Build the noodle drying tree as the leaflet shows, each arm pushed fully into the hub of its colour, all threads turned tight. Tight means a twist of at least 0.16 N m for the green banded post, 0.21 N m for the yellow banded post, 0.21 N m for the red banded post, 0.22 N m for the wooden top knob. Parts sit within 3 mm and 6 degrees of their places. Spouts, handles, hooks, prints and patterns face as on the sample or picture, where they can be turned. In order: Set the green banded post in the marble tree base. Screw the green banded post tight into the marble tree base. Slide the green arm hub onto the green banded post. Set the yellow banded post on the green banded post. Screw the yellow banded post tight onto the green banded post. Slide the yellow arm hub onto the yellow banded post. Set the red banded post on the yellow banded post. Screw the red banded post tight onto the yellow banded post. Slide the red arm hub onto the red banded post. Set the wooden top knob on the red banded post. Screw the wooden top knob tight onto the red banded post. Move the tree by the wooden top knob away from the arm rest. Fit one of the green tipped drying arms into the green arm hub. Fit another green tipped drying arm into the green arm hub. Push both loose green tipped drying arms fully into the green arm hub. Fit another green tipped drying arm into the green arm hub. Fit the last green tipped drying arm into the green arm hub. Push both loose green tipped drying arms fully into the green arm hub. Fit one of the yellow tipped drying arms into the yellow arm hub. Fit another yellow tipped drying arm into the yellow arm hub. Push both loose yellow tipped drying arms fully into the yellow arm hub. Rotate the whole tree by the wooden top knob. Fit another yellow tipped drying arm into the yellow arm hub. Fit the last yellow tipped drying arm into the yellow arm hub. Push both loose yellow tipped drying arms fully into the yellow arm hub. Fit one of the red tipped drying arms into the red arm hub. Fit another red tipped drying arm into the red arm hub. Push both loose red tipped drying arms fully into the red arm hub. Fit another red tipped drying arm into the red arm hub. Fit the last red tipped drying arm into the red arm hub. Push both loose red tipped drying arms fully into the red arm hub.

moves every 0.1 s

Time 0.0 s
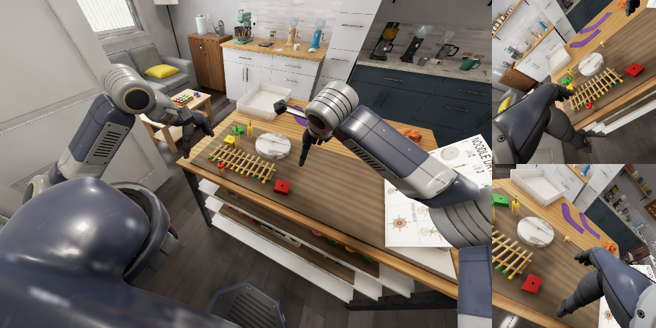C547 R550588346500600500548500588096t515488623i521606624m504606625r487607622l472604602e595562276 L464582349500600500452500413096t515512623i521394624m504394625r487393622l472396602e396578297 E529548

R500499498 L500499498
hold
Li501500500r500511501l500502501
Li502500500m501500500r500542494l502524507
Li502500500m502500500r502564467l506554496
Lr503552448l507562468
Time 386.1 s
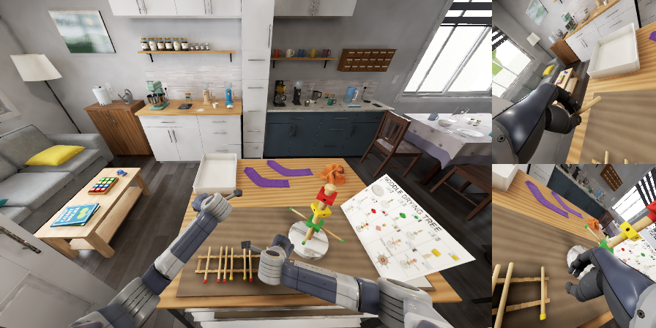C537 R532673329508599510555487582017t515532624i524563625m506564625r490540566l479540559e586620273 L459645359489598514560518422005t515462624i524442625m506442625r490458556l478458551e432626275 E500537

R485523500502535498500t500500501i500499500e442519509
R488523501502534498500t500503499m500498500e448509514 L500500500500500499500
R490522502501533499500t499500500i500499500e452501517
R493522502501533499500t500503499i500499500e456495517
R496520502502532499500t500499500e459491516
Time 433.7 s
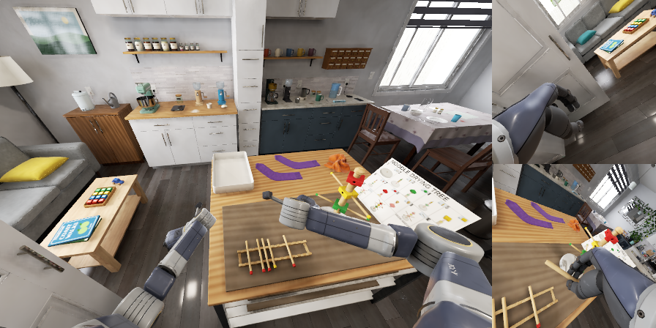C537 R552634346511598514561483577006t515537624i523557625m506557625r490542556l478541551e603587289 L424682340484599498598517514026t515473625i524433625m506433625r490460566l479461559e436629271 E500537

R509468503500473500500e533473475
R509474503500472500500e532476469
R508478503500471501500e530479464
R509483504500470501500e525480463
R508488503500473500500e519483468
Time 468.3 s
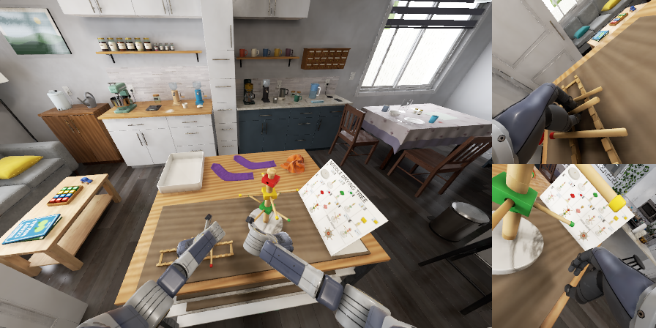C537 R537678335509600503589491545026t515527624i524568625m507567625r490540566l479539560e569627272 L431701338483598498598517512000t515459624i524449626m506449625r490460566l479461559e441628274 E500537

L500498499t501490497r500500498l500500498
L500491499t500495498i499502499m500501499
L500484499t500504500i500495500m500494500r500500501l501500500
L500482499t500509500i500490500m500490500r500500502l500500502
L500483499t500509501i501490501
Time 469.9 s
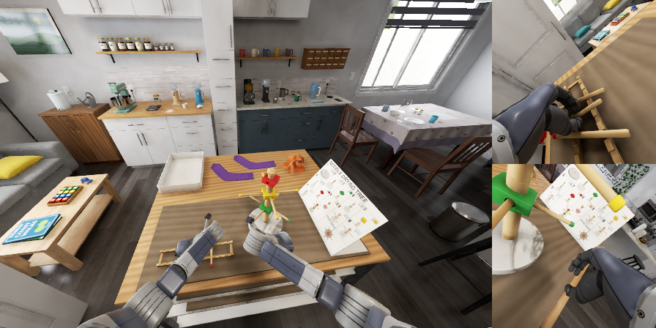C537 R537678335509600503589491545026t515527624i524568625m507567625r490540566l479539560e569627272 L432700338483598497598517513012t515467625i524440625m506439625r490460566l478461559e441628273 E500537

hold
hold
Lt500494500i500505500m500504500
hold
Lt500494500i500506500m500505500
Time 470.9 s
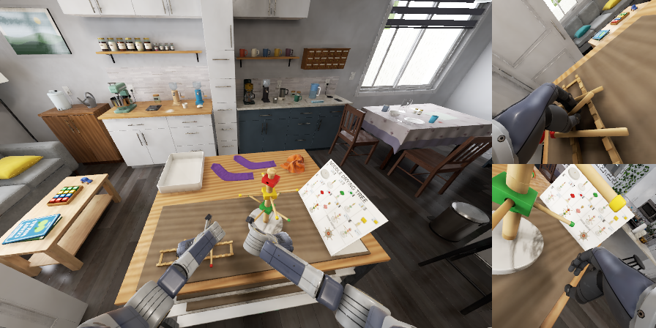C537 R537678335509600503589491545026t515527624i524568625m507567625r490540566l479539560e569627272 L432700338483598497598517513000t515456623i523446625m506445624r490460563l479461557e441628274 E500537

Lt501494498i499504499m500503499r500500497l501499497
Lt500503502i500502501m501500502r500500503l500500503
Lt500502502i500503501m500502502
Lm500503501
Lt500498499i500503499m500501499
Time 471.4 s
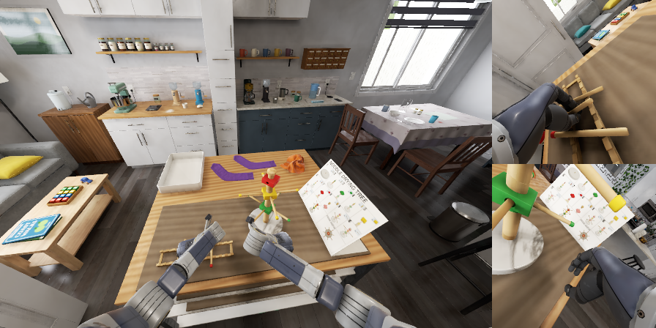C537 R537678335509600503589491545026t515527624i524568625m507567625r490540566l479539560e569627272 L432700338483598497598517513000t515458625i524447626m506447626r490460566l479461559e441628274 E500537

L500498499t500496499m500501499l500500499
L500491499t500499500i500500499m500499500
L499484498t500501501i500498501m500499501l500500499
L499481498t500505500i500494500m500495500l500500501
L500483499t500509500i499491500m500492500
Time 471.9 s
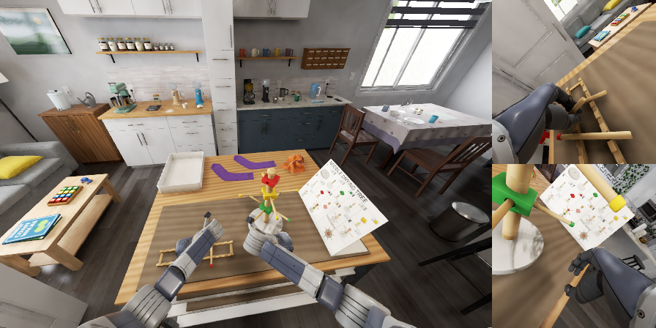C537 R537678335509600503589491545026t515527624i524568625m507567625r490540566l479539560e569627272 L431696338483598497598517513000t515458625i524446626m506446626r490460566l478461559e440629272 E500537

L500490499
Li500495500
L500499499m500499500
hold
hold
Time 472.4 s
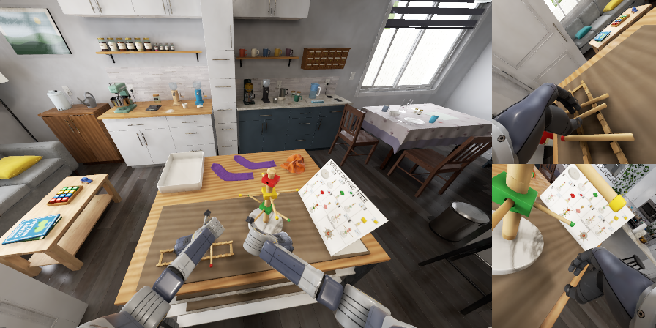C537 R537678335509600503589491545026t515527624i524568625m507567625r490540566l479539560e569627272 L431692338483598497598517513013t515467625i524439626m506439626r490460566l478461560e439629271 E500537

hold
hold
hold
hold
L501508500
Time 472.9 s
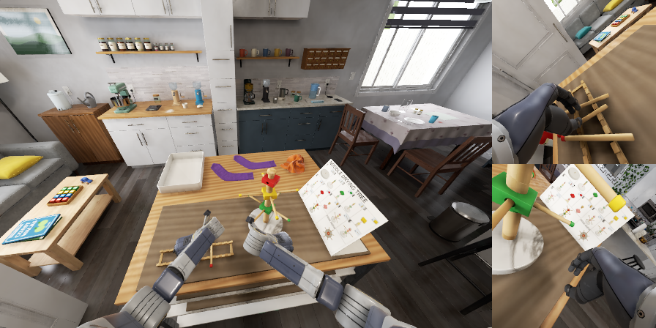C537 R537678335509600503589491545026t515527624i524568625m507567625r490540566l479539560e569627272 L431692338483598497598517513013t515467625i524439626m506439625r490460566l478461560e439629271 E500537

L501516500501499500500
L501518500
L500515500
L500509499
hold
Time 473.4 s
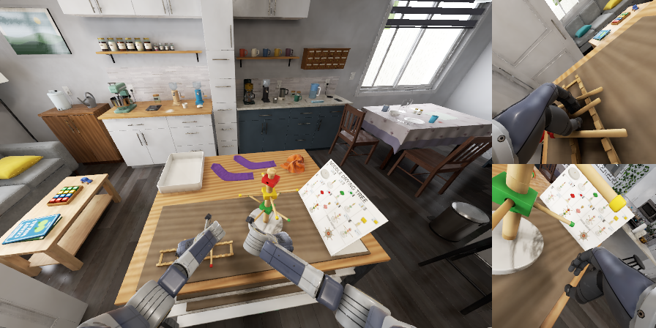C537 R537678335509600503589491545026t515527624i524568625m507567625r490540566l479539560e569627272 L432701338483598498597517514013t515467625i524439626m506439625r490460566l478461560e442628274 E500537

hold
Lt500495500i500506500m500505500
Lt500494500
Lt500494500i500507500m500506500
Lt500498499i500503499m500502499
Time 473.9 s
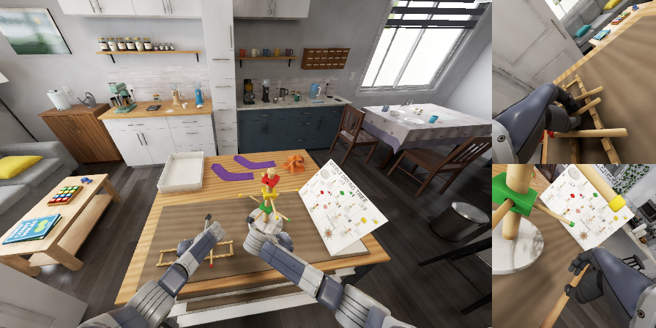C537 R537678335509600503589491545026t515527624i524568625m507567625r490540566l479539560e569627272 L432701338483599498598517514006t515463625i524443627m507443626r490460566l478461560e442628274 E500537

Lt501494498i499505498m500503498l501500499
Lt501489496i498506497m499504497r500500497l501500497
Lt501488496i499506498m499506498
Lr500500497
Lt500501502i501502501m501502502r500500502l500500502
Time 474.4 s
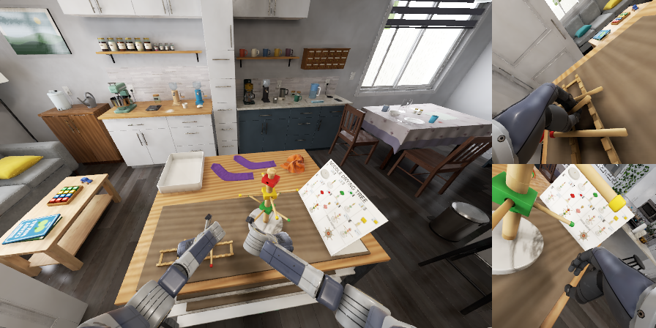C537 R537678335509600503589491545026t515527624i524568625m507567625r490540566l479539560e569627272 L432701338483599498598517514000t515456623i524447625m506447624r490460563l479461557e442628274 E500537

Lm501502502
Lt500501500m501500500
Lt500492497i498505498m499504498r500499499l500500499
Lt501488496i498507498m499506497r500500497l501500497
L500498499t501488496r500500498l501500498
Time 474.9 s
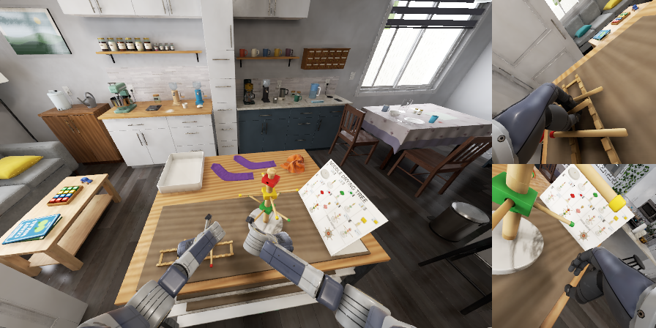C537 R537678335509600503589491545026t515527624i524568625m507567625r490540566l479539560e569627272 L432701338483599498598517514000t515457624i524449626m506449625r490460564l479461558e442628274 E500537

L500491499t501494498i499503499m500501499
L500484499t500504500i500495500m500494500r500500502l500500502
L500482499t500509500i500491499m500490500
L500483498t500510500i501489500m500491501r500500502
L500489499i500491499l500500501e495499501
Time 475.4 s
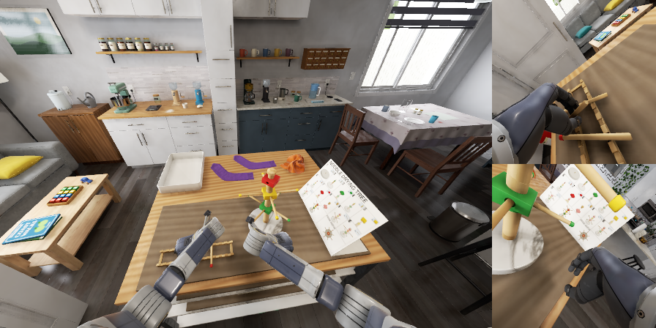C537 R537678335509600503589491545026t515527624i524568625m507567625r490540566l479539560e569627272 L432693338483599498598517514010t515466624i524441626m506440625r490460565l479461559e440629272 E500537

Lt500503500i500496499r500500501l500500501
Li500499500
L500499499
hold
L500501498500501500500
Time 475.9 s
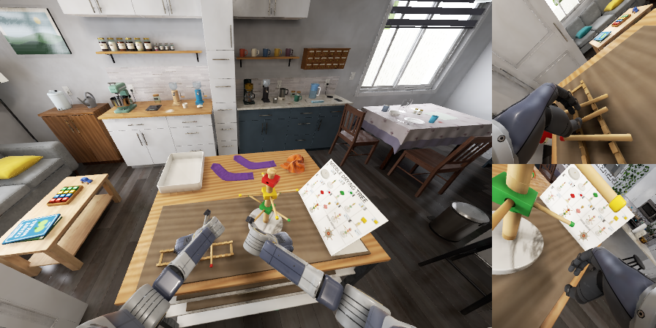C537 R537678335509600503589491545026t515527624i524568625m507567625r490540566l479539560e569627272 L432692338483599498598517514013t515467624i524439626m506440625r490460566l479461560e439629272 E500537

L501508497500504500500
L502514497500506500500
L501517497499505500500
L501516498
L501509499
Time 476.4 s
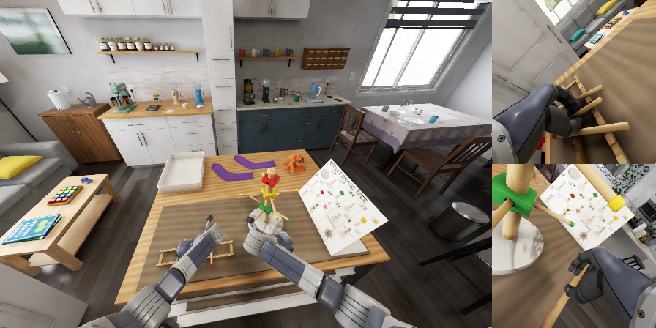C537 R537678335509600503589491545026t515527624i524568625m507567625r490540566l479539560e569627272 L432700338483598498598517507013t515467624i524439626m506440625r490460566l479461560e440629271 E500537

L500502499
hold
Lt500497501i500505500m500505500
Lt500496501i500506500
Lt500495500i500506500m500506500
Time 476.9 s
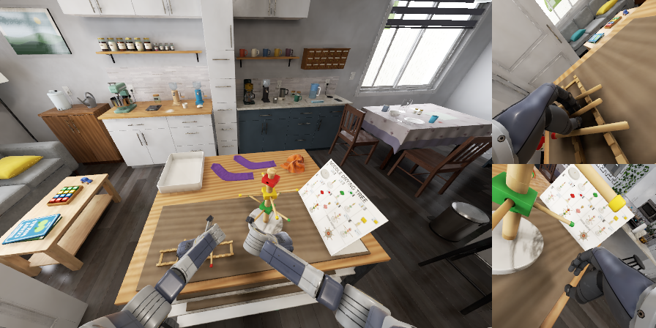C537 R537678335509600503589491545026t515527624i524568625m507567625r490540566l479539560e569627272 L432700338483598498598517507007t515465625i524443626m506443626r490460566l479461560e440629272 E500537

Lt500494500i500506500m500501500
Lt500497499i499502500m500502499
Lt500493498i499503498m500504498r500500499l500500499
Lt501489496i498505497m500507497r500500497l501500497
Lt501488496i499506498m500507497
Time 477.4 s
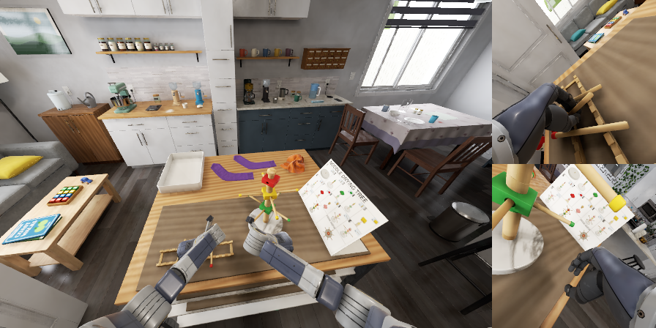C537 R537678335509600503589491545026t515527624i524568625m507567625r490540566l479539560e569627272 L432700338483598498598517507000t515458623i523448624m506448624r490460565l479461559e440629271 E500537

Lr500500497l501499497
Lr500500497l501500497
Lt501492497r500500497
Lr500500497l500500498
Lr500500497l500500498
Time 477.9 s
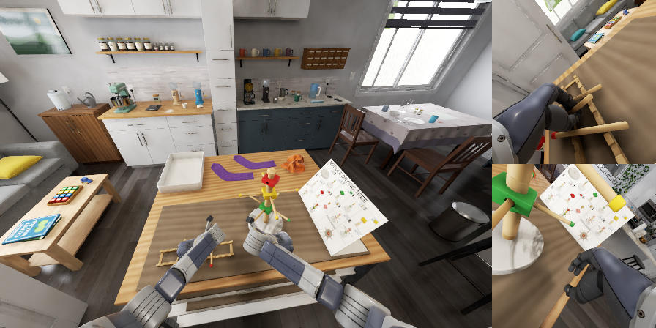C537 R537678335509600503589491545026t515527624i524568625m507567625r490540566l479539560e569627272 L432700338483598498598517507000t515457623i524449625m506449624r490460560l479461554e440629271 E500537

Ll500499498
Lr500499498l500499498
L500498499
L500491499t501496498i499501499m500500499r500500501l500500501
L500484499t500504500i500495500m500495501l501502503
L500482498t500510501i501491500m500491501r499500505l500501505
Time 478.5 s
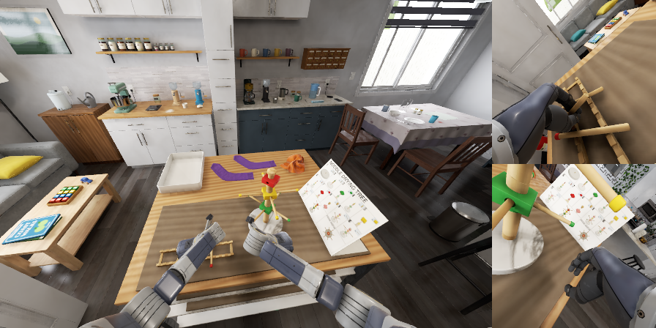C537 R537678335509600503589491545026t515527624i524568625m507567625r490540566l479539560e569627272 L432697338483599498598517507000t515457623i523447625m507447624r491460559l479460553e439629270 E500537

L500483498r500500505
L499489499t500507501i500495501l500500503
Lr500500502
Lr500500502l500500502
Ll500500502
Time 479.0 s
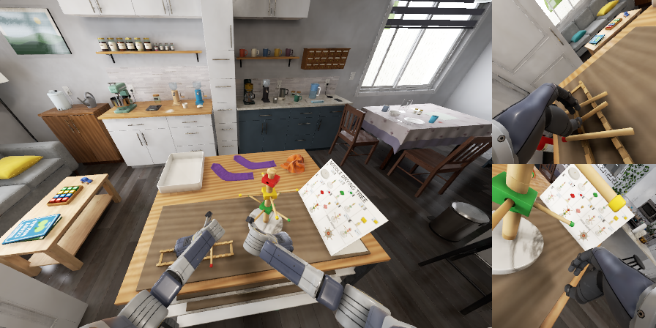C537 R537678335509600503589491545026t515527624i524568625m507567625r490540566l479539560e569627272 L432692337483598498598517507012t515467624i524440626m507440625r490460564l479461558e439630269 E500537

Lr500500502
L500501499
L499507499501499500500
L499514499501497499500
L499517499
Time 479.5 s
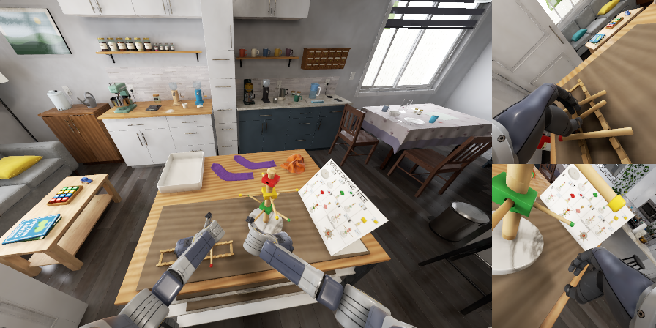C537 R537678335509600503589491545026t515527624i524568625m507567625r490540566l479539560e569627272 L432696338483599498598517509012t515467624i524440626m507440625r490460566l478461559e439630270 E500537

L499515499
L500509499
hold
hold
Lt500496500i500505499m500504500
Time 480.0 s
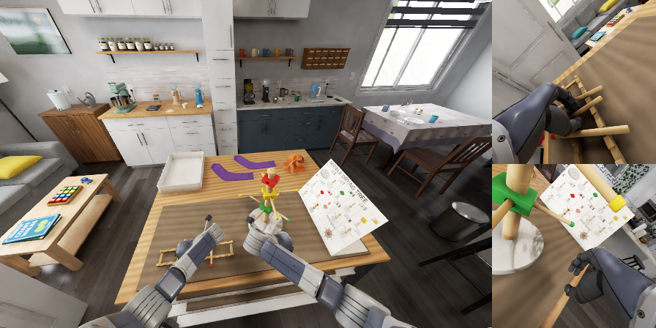C537 R537678335509600503589491545026t515527624i524568625m507567625r490540566l479539560e569627272 L432700338484599498598516510012t515467624i524440626m507440625r490460566l478461559e440629272 E500537

Li500506499
Lt500496500i500506500m500505500
Lt500501500i500499500m500505500
Lt500497499i499501499m500501499
Lt500493497i499503498m499502498r500500499l500500499
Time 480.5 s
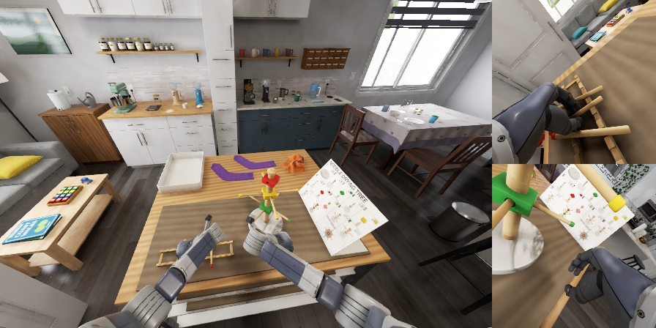C537 R537678335509600503589491545026t515527624i524568625m507567625r490540566l479539560e569627272 L432700338484599498598516510007t515466625i524442625m507444626r490460566l478461559e440629272 E500537

Lt501488496i499506498m499503497r500500497l501500497
Lt501488496m499504498
Li499506498m500505498r500500497
Lt501490497r500500497l501499497
hold
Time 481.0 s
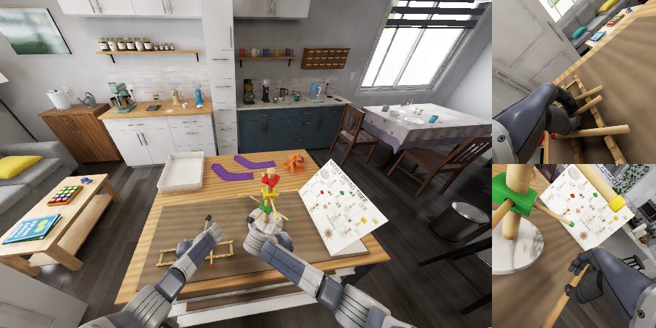C537 R537678335509600503589491545026t515527624i524568625m507567625r490540566l479539560e569627272 L432700338484599498598516510004t515463624i524444625m506444625r491460562l479461556e440629271 E500537

Lr500500497
Lr500500497l500500498
hold
hold
Lt500495499i499503499m500502499
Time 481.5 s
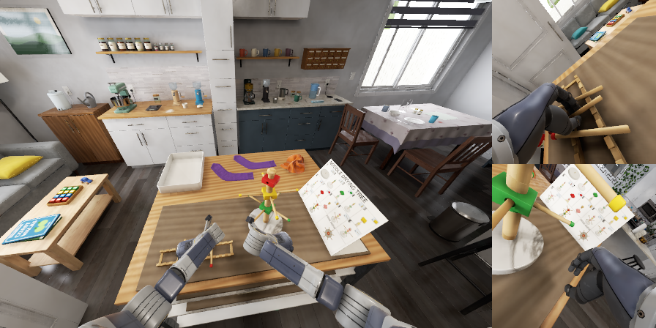C537 R537678335509600503589491545026t515527624i524568625m507567625r490540566l479539560e569627272 L432700338484599498598516510004t515463624i524444625m506444625r491460558l479460553e440629271 E500537

Lt500500499i500501500m500501500r500500501l500500501
Lt500501500i500498500m500498500
Lt500502500i500498500m500498500
Li500498500m500498500
hold
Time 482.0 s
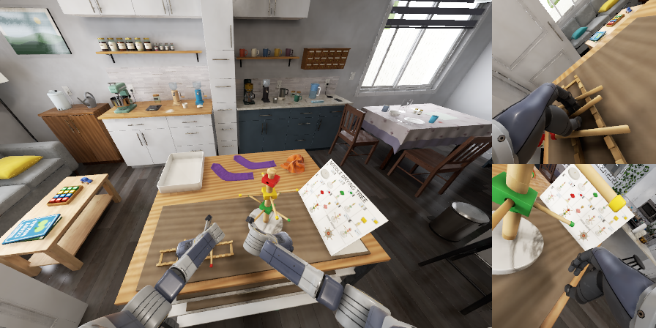C537 R537678335509600503589491545026t515527624i524568625m507567625r490540566l479539560e569627272 L432700338484599498598516510009t515465624i524441625m506441625r491460559l479460554e440629272 E500537

Li500499500m500499500r500500501l500500501
L500499499t500501500i500498500m500499500r500500503l500501503
Lm500499500r499500503l500501504
L500498499m500499500r499499503l500500504
Lt500496500i500504500m500504500r499499504l500500503
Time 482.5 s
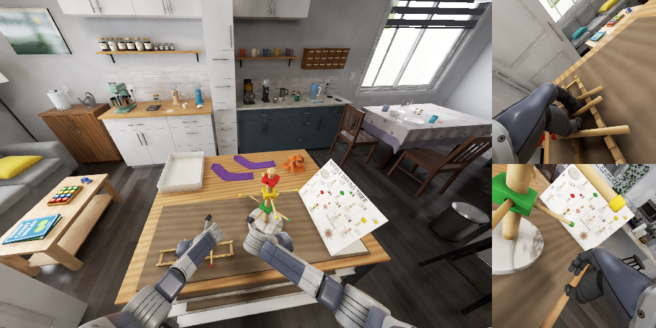C537 R537678335509600503589491545026t515527624i524568625m507567625r490540566l479539560e569627272 L432700338484599499598516510012t515466624i524439625m507440625r490460563l479461557e440629271 E500537

hold
Li500505500m500504500r500500502
Lt500499500i500501500m500501500
Lt501495498i499502499m499502499r500500499l501500499
Lt501490497i499504498m499504498r500500497l501500497
Lt501489496i499505498m499505497
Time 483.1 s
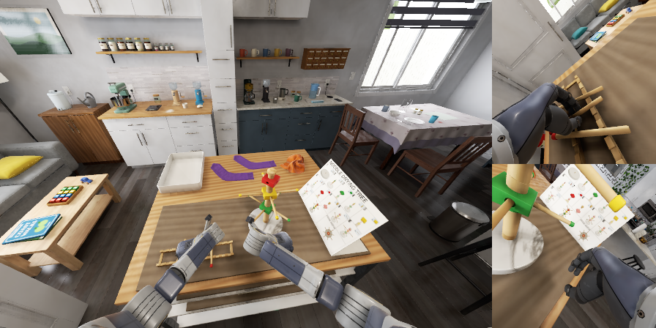C537 R537678335509600503589491545026t515527624i524568625m507567625r490540566l479539560e569627272 L432700338484599498598516510006t515464624i524442625m506443625r490460565l479461558e440629271 E500537

Li499506498r500500497
Lm500505498r500500497l501499497
hold
Lr500500497
Lr500499497l500500498
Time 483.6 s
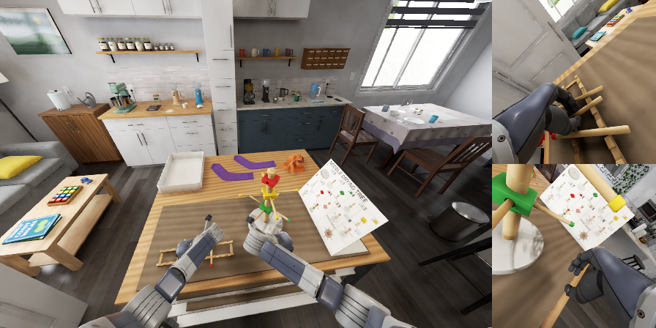C537 R537678335509600503589491545026t515527624i524568625m507567625r490540566l479539560e569627272 L432700338484599498598516510006t515463624i524443625m506443625r490460560l479460554e440629271 E500537

hold
R495502497500504500500 L500494499
R486505494500510500500 L500484499r500499498l500499498
R480507492500514500500 L500475500500502501500
R479507491500515500500 L502470502500505501500
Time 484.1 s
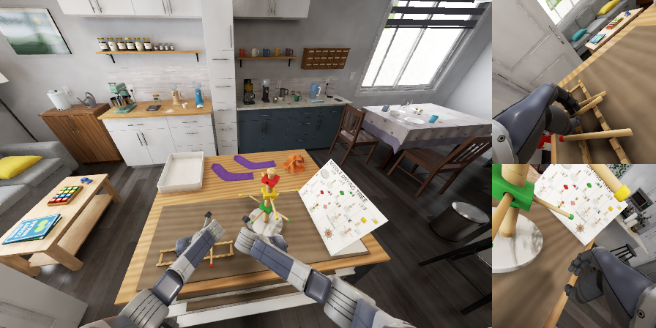C537 R531680333509600502594491533026t515527624i524568625m507567625r490540566l479539560e563627275 L432694338483599499598517508006t515463624i524443625m506443625r490458557l478459551e439630270 E500537

R484505493500511500500 L506464506501511501500r499499499l500499499
R493502496500505500500 L510456510501518502500e491501493
L514451514500523502500e490499496
L518450517500526502500e491499499
L521453521501528502500e492497503
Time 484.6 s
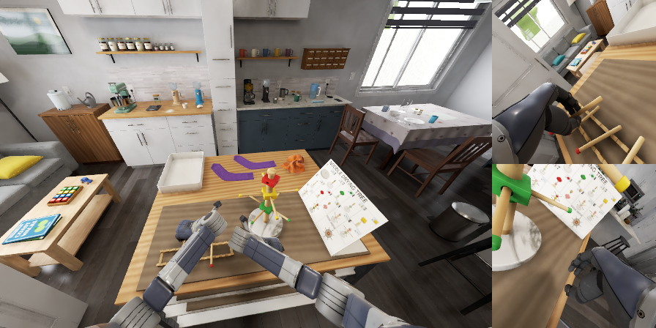C537 R527682331509600501597491523026t515527624i524568625m507567625r490540566l479539560e558626278 L439667346482598507593520469006t515463624i524443625m506443625r489458556l478458551e435630266 E500537

L523457526502528502500e492495509
L526461530502529502500
L529465532502530501500
L530467534503530501500
L531467535503530501500
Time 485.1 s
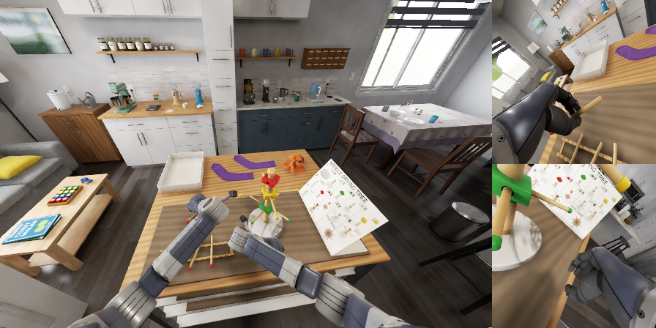C537 R527682331509600501597491523026t515527624i524568625m507567625r490540566l479539560e558626278 L454647365486597520562524425006t515463624i524443625m506443625r489458556l478458551e431626273 E500537

L531467535503530501500e490483524
L531467535503530501500
L530468536502530501500
L530468536502530500500
L530468534503529500500
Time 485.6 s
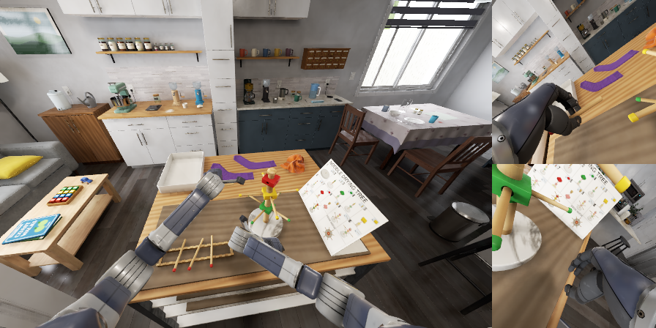C537 R527682331509600501597491523026t515527624i524568625m507567625r490540566l479539560e558626278 L472629385498596529511529405006t515463624i524443625m506443625r489458556l478458551e427615287 E500537

L528470532503528500500
L523474528502524500500e497471524
L517480521501517500500e499475519
L511488512501510499500e501485511
L505495504
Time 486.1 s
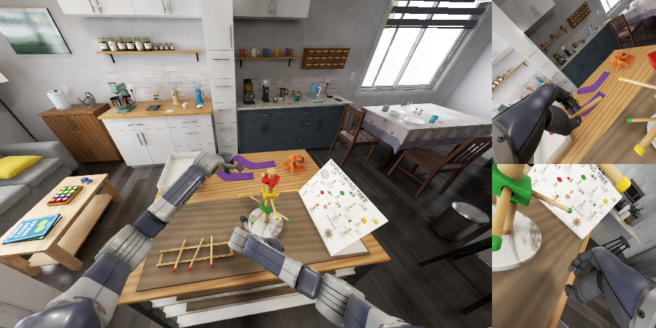C537 R527682331509600501597491523026t515527624i524568625m507567625r490540566l479539560e558626277 L481619396506595530479531407006t515463624i524443625m506443625r489458556l478458551e426603297 E500537

hold
hold
hold
hold
B501503501
L500500499500501500500 B503512504
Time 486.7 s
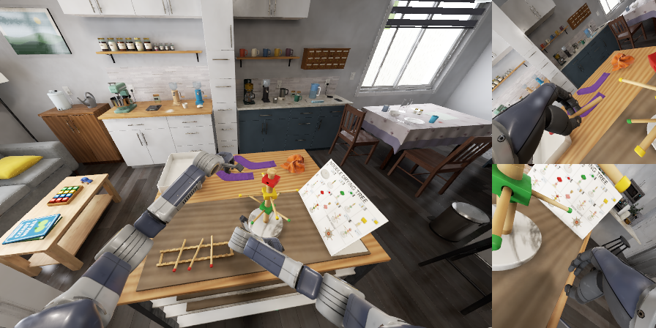C537 R527682331509600501597491523026t515527624i524568625m507567625r490540566l479539560e558626278 L481619397507595531479531407006t515463624i524443625m506443625r489458556l478458551e425603298 E500537

B506524509
Lt500490497r500499500 B508535514
B511545517
B512552520
B513556521
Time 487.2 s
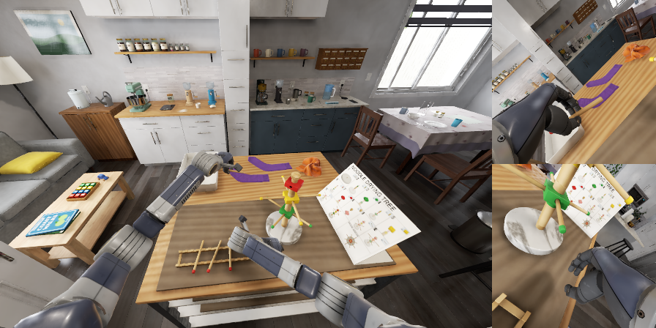C537 R527682331509600501597491523026t515527624i524568625m507567625r490540566l479539560e557626278 L480619397508595530479531407006t514464624i524443625m506443625r490457556l478458551e424603297 E500537

B513556521
L504497496 B512553520
B511547518
B509539515
B507529512
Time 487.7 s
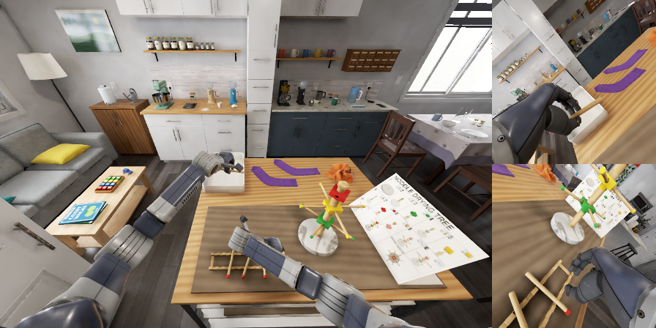C537 R528682331510600501597490523026t515527624i524568625m507567625r490540566l479539560e560626277 L482619396508595530479531408006t514464624i524443625m506443625r490457556l478458551e427603297 E500537

B504518507
hold
hold
hold
hold
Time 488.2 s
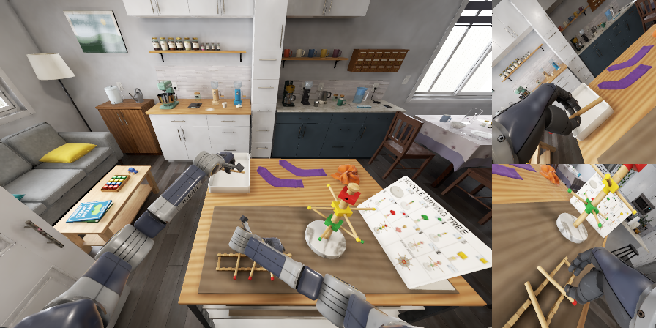C537 R528682331509600501597491523026t515527624i524568625m507567625r490540566l479539560e558626277 L482619397508595530478531408006t514464624i524443625m506443625r490457556l478458551e425603298 E500537

hold
hold
hold
hold
hold
